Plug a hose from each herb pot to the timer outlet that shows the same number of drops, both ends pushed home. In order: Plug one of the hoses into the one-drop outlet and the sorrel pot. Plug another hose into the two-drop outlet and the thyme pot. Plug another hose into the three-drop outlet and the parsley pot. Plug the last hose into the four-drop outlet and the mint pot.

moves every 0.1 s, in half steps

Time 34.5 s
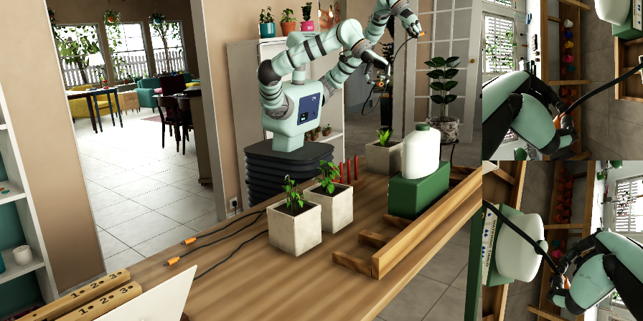C517 R605539546487586451599509490000t515528591i517543592m505537554e522524591 L668508625546587517484489598000t514472590i516457592m505462553e640511696

hold
hold
hold
hold
hold
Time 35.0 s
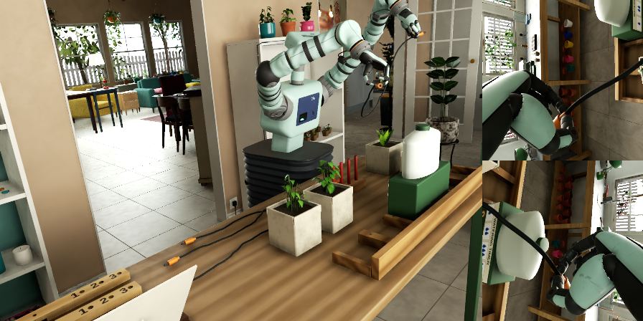C517 R603540545487587452599509490000t515528591i517543592m505537554e522524591 L667508623546587517484489598000t514472590i516457592m506462553e640511696

hold
hold
hold
hold
hold
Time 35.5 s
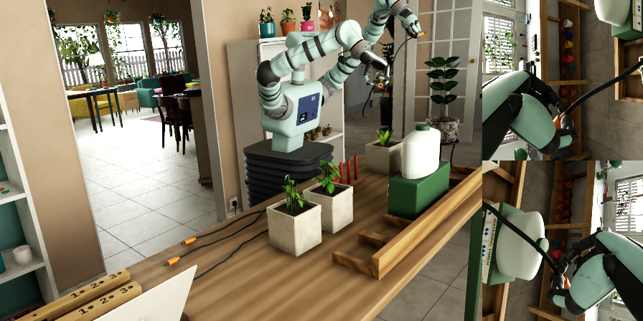C517 R603540545487587452599509490000t515528591i517543592m505537554e522524591 L667508623546587517484489598000t514472590i516457592m506462553e640511696

hold
hold
hold
hold
R504508512500494500500 L490500498502512501500
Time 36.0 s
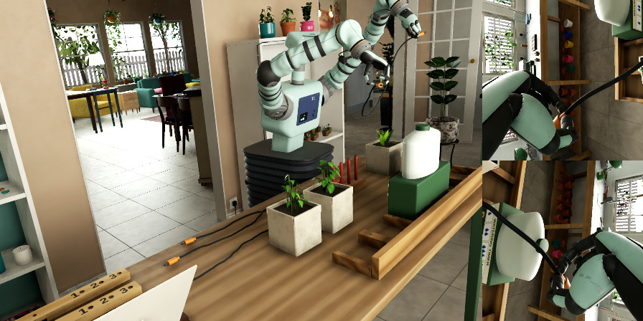C517 R604540545488587451599509491000t515528591i517543592m505537554e522524591 L667508623546587517486489598000t514472590i516457592m506462553e640511696

R510522522502486501500 L482504490501524503500
R518536529502478501500 L476512484503534503500
R524552536504472502500 L472520480505542504500
R525566539504468502500 L468532474504546506500
R528576538504466502500t501506498i500494497 L469544470504548506500
